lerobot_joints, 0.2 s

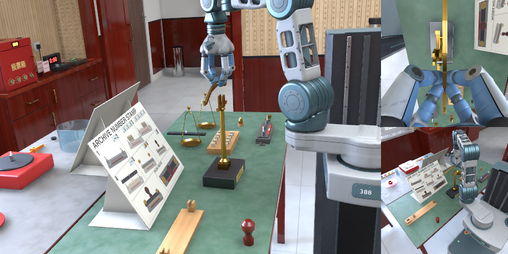R joints 100 26 5 92 -1 84 15, -168 -445 1102, 0 0 -100, -76 -65 0, 6, tips 0 -12 155, 13 0 156, 0 13 156, -12 0 155. Torso joints 590. Base. Camera 1159 -172 1413, -91 -26 -33, -25 96 -7
{"j1.pos": 99.8, "j2.pos": 25.9, "j3.pos": 4.7, "j4.pos": 91.8, "j5.pos": -1.4, "j6.pos": 83.6, "j7.pos": 15.1, "grip.pos": 4, "thumb_x.pos": 0.0, "thumb_y.pos": -12.3, "thumb_z.pos": 155.4, "index_x.pos": 12.9, "index_y.pos": 0.0, "index_z.pos": 155.7, "middle_x.pos": 0.0, "middle_y.pos": 12.8, "middle_z.pos": 155.8, "ring_x.pos": -12.4, "ring_y.pos": 0.0, "ring_z.pos": 155.5, "t1.pos": 590.2, "forward.pos": 0.0, "left.pos": 0.0, "turn_left.pos": 0.0}

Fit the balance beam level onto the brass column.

{"j1.pos": 101.8, "j2.pos": 24.9, "j3.pos": 2.7, "j4.pos": 96.7, "j5.pos": -0.2, "j6.pos": 80.8, "j7.pos": 12.8, "grip.pos": 0, "thumb_x.pos": 0.0, "thumb_y.pos": 13.7, "thumb_z.pos": 136.5, "index_x.pos": -25.1, "index_y.pos": -2.0, "index_z.pos": 122.7, "middle_x.pos": 0.0, "middle_y.pos": -25.1, "middle_z.pos": 123.9, "ring_x.pos": 24.6, "ring_y.pos": -2.0, "ring_z.pos": 124.5, "t1.pos": 589.8, "forward.pos": 0.0, "left.pos": 0.0, "turn_left.pos": 0.0}
